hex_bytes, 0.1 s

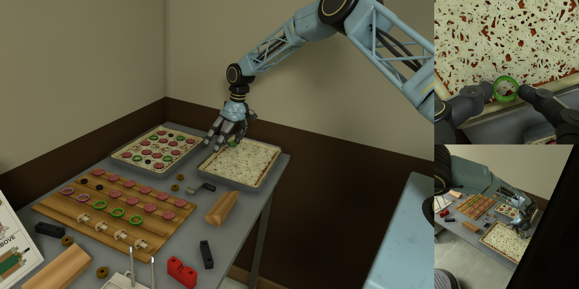R 105 575 1147, -2 100 -2, -76 -3 -65, 30, tips 0 -29 176, 30 112 166, 0 24 178, -30 112 166. Camera 1515, 4 46 89, 100 -8 0

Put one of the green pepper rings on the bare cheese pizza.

7FE7FF81D800800800CEB8007E180C800800800800814801800800800
